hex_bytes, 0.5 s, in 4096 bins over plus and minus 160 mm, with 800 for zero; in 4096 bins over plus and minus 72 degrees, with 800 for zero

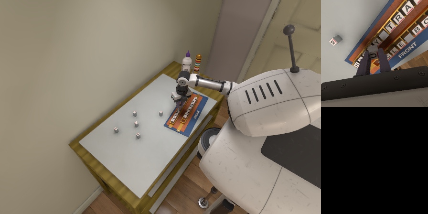R 131 865 751, 0 100 1, 91 0 41, 19. Base. Camera 967, 1 76 65, 100 -1 0

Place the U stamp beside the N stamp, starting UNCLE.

5067D28637FF805CA7FEE800800800
